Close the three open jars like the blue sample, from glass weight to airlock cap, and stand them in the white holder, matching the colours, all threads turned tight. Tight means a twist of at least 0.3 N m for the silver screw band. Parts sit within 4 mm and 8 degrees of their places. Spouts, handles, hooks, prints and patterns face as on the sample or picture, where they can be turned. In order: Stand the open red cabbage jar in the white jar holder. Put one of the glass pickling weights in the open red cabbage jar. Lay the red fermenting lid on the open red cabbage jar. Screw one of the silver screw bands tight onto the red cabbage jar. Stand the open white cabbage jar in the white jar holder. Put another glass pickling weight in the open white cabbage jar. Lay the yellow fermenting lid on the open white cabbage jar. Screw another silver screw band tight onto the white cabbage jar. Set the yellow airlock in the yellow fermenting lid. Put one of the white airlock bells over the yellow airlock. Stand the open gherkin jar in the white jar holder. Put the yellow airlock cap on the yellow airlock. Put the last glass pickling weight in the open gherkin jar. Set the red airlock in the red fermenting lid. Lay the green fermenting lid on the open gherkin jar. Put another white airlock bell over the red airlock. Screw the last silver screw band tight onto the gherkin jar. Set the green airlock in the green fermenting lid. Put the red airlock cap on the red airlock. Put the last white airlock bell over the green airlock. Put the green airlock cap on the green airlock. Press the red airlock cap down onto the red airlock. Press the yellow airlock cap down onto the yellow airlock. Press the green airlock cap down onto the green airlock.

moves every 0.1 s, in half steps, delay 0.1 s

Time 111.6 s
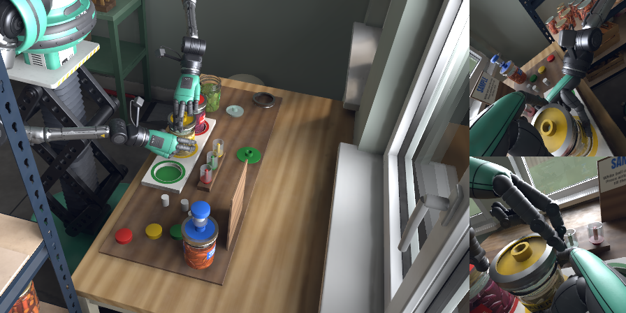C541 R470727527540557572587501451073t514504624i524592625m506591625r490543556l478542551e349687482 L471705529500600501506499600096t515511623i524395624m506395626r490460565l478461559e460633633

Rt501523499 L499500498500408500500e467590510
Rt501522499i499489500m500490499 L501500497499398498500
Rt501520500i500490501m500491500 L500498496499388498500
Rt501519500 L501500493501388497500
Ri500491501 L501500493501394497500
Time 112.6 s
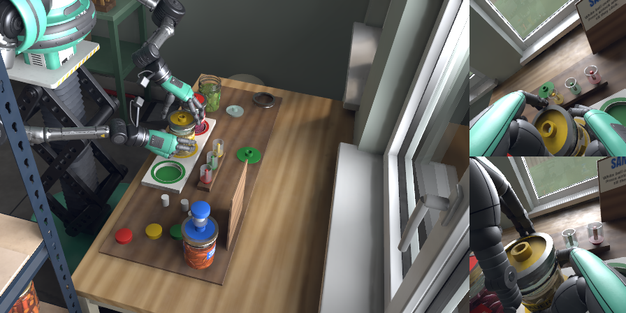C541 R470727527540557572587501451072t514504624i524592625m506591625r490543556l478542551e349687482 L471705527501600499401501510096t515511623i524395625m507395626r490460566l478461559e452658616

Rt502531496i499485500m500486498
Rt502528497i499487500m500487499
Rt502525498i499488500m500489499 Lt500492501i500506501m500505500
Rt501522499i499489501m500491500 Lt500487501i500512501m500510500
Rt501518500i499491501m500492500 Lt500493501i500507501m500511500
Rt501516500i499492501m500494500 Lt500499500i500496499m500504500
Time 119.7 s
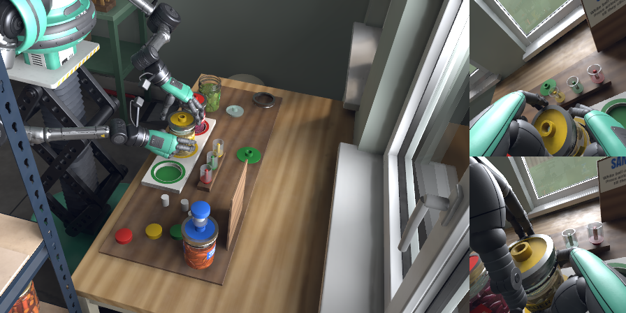C541 R470727527540557572587501451072t515504624i524592625m506591625r490543556l478542551e349687482 L470705527500600500400500507096t515511623i524395624m506395626r490460566l479461559e448664615

L502500499m500511500
Rt502523498m500490499 Lt500495500i500500501m500511499
Rt502522499i499490500 Lt500499501i500502501m500499500
Rt502520500i499491501m500492500 Lt500485502i500509501m500504500r500500498l500500499
Rt502517500i499492501m500493500 Lt501472501i499515501m500511500r500500497l500500497
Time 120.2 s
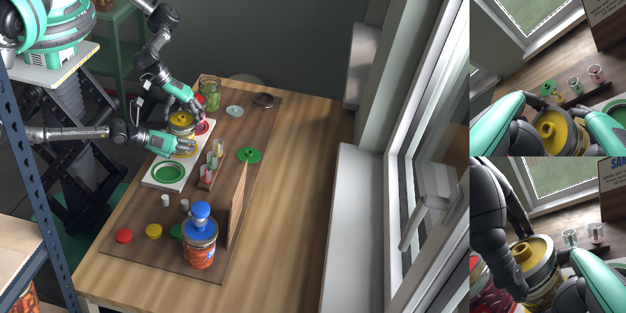C541 R470727527540557572587500451073t515503624i524591625m506591625r490543556l478542551e349687482 L471706527500600500400500507087t515503625i524402626m506401625r490460566l479461559e448664615

Rt502515500i499493501m500494500 Lt502465498i499518501m500517499r500500497l501500497
Rt502520499i499490500m500491499 L500500500500506500500r500500497
Rt503530497i499485500m500486498 L498498501499522498500r500500497l501499498
Rt503533496i499483500m500485498 L498498501499544498500r500500497l501499498
Rt503532497i499485500m500486499 L499500503500568500500i499518501m500517500r500500497l500500498
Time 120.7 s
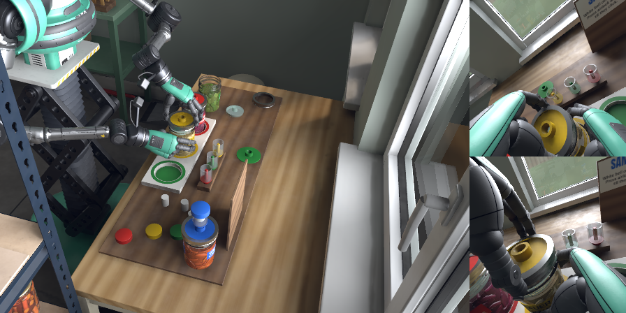C541 R470727527540557572587500451072t515503624i524591625m506591625r490543556l478542551e349687482 L470706527500600500401500517083t516500625i524403625m506402625r490460561l479460555e448664617

Rt502529498i499486500m500488499 L500500504500586500500r500500497l500500498e513462573
Rt502525498i499488500m500489499 L500500504500602500500
Rt502523498i499489500m500490499 L500500504500608500500t501468498r500499498l500499498
Rt502522499 L500500504498606501500
Rt502521499i500490500m501491499 L500500504498602501500e524440525
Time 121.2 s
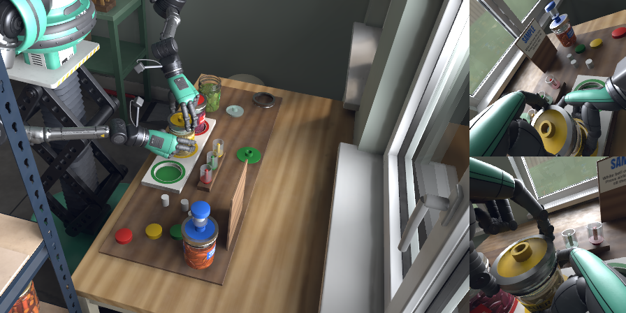C541 R470727527540557572587500451073t515503624i523591625m506591625r490543556l478542551e349687482 L470706528500600501445499583083t516500625i524403625m506402625r490460558l479459552e452655632

Rt501518500i500492501m501493500 L502500506500596500500t500468498r499499499l500499499
Rt501517500 L504500505501592502500
L503500503501592502500
Rt501522499i499489500m500491499 L503500503501598502500r500498499
Rt502532497i499484500m500485499 L503500503501602502500
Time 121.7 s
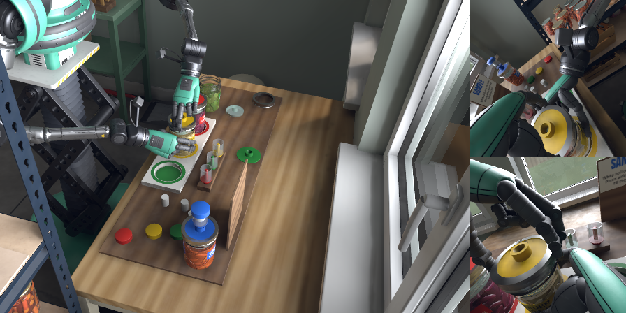C541 R470727527540557572587500451073t515503624i524592626m506591625r490543556l478542551e349687482 L471706529501600501517499599083t516500625i524403625m506402625r490459557l478458551e456645632

Rt502535496i499482500m500484498 L503500501501598502500
Rt502534496i499483500 L503500501501590502500
Rt501532496i499484500m500486498 L502498499501578502500
Rt500531497i499485500m500487499 L502498499500564500500t496468498i499519501e505486430
Rt499530497i499486500m500488499 L500500500502548499500
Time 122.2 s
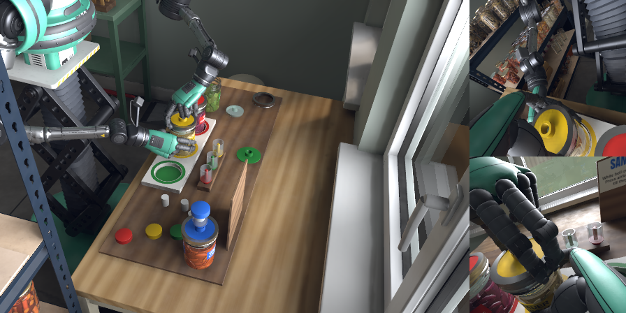C541 R470727527540557571587500451072t517503625i524591626m506590625r490543556l478542551e349687483 L472707529500600500585500553082t520500625i523403625m505403626r490457556l478458551e458646614

Rt498528497i499487500m500489499 L499500503502534499500t492468498m502515499
Rt498527497 L499500503502520499500
Rt497526498m501490500 Lt490468498i501519501
Rt497525498i500489501m501491500
Rt496523498m501492500 Lt489468498m503515500
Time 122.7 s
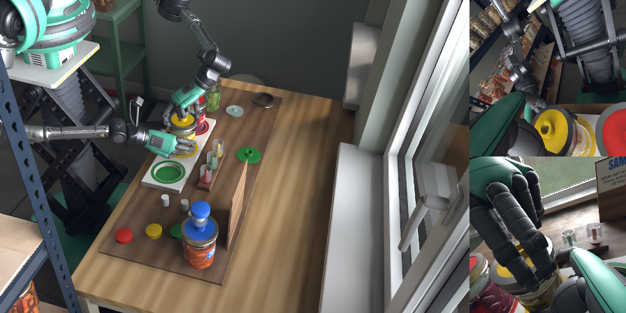C541 R470727527541557571586500450072t517503625i523591625m506590625r490543556l478542551e348687484 L472707529500600500593499536082t520500625i522403625m504403625r490457556l478458551e459644606

Rt497516500i500493501m501494500 Lt493478500i501513501m502511500
Rt499504500i500497500m500498500 Lt498493500i500504500m501503500
R500496500t500499500i500500499m500501500 Lt501500500i500499500m500499500
Rt500499500i500501500 L500498500t500501500i500499500m500499500
Rt500499500i500502500m500502500 Lt499502500i500498500m500498500
Rt501498500i500502500m500502500 Lt499502500i500498500m500498500
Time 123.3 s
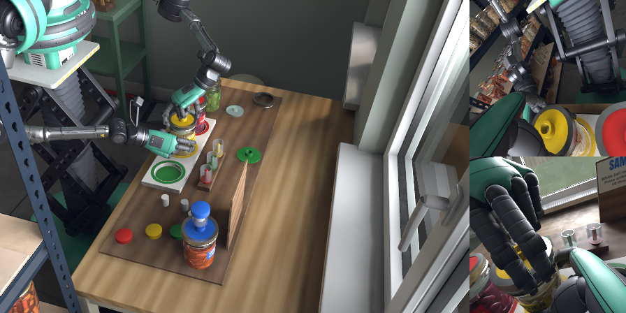C541 R470727526540557571587500451076t516501624i523593625m506591625r490543556l478542551e349687483 L472707529501600501594499535087t521502624i523401625m504401625r490457556l478458551e459644606

R497498499t500494500i500506500m500506500r500499502l500499501 L500500500500500500500t498507500i500495500m500494500r500501502l500501501
R495496493t499491499i500507500m500510500r500498503l500499504 L500500500500492500500t497508499i500495500m501494500r500503503l500502504
R491492484i500506500r501497504l500499503 L500500500500482500500t497506499i501497500m501497500r500502506l501503504
R484480472t499496500r500499506l501499505 L498498501500472500500t497502499m501499500r500501504l501501505
R477470462l501500503 L498500501500468500500m501500500r500500503
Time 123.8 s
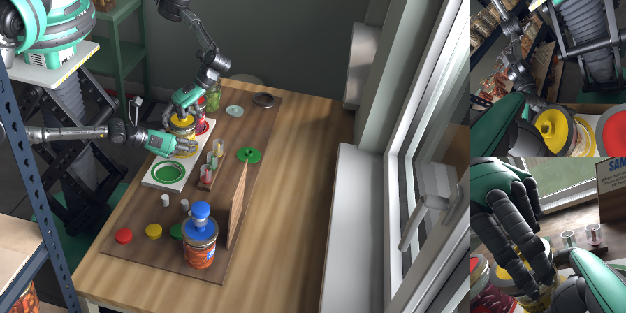C541 R469726525540557572587500451093t516493624i523601625m506601625r490541559l478540554e348686480 L472707529501600501592499540096t518511624i523394624m505395625r490460560l478460554e459645608

R475464456r500500504l500500503 L500500500498470501500r500500502l500500503
R476466458m501500500l500500502 L499498498498478501500r500500502
R482474468r500500502 L499498498500488500500r500500502l500500502
R490486481 Lr500500502
R496492491r500500501 Lr500500502
